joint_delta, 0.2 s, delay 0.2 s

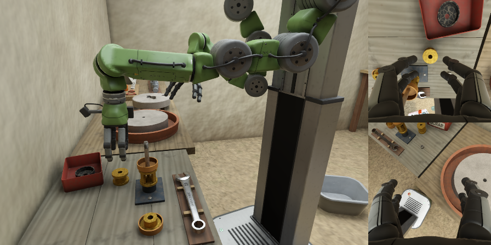R joints 32 -33 19 146 154 149 169, 329 -193 184, 46 34 -82, 50 -86 -9, 126, tips 18 -74 147, 18 74 147, -18 74 147, -18 -74 147. L joints -16 26 48 22 142 113 -125, 627 45 107, 5 -1 -100, -23 -97 -1, 51, tips 18 34 147, 18 -33 147, -18 -33 147, -18 33 147. Torso joints 742. Base. Camera 670 680 425, -35 -87 -36, -93 37 -1

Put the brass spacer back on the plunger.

R501499500500500501498500 L499577384466534438509501t500500500i500499500m500499500r500501500 B500500500
